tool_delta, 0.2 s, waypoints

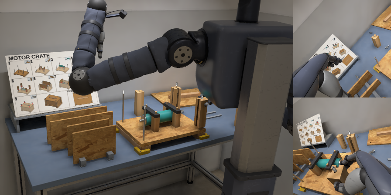R 294 557 1468, -73 54 -41, -48 1 88, 33, tips 15 21 124, 24 67 125, 6 70 125, -10 42 56, -22 42 51. L -188 315 1367, 0 100 0, 24 0 -97, 96, tips 15 12 123, 21 -106 124, 4 -106 125, -13 -107 122, -28 -104 102. Base. Camera 737, 2 35 94, 100 -4 0

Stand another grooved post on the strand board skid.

R488500506500500500485t502522495i499492498m499488495r500500500l500500500 L500500500
